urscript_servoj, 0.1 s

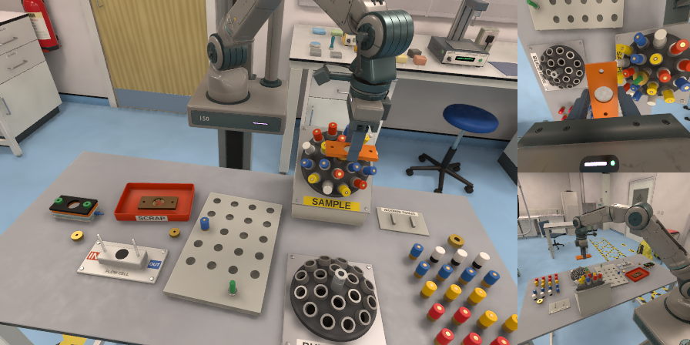R joints -40 40 -11 66 8 75 123, 571 347 293, -1 1 -100, -100 5 1, 46. Torso joints 600. Camera 1119 184 653, -77 -4 -63, -9 99 5
servoj([-0.6944, 0.6915, -0.1852, 1.1501, 0.1325, 1.3107, 2.1387])
rq_move(148)
set_torso([0.600])

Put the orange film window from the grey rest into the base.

servoj([-0.6076, 0.6484, -0.1967, 1.2468, 0.1275, 1.2549, 2.0243])
rq_move(156)
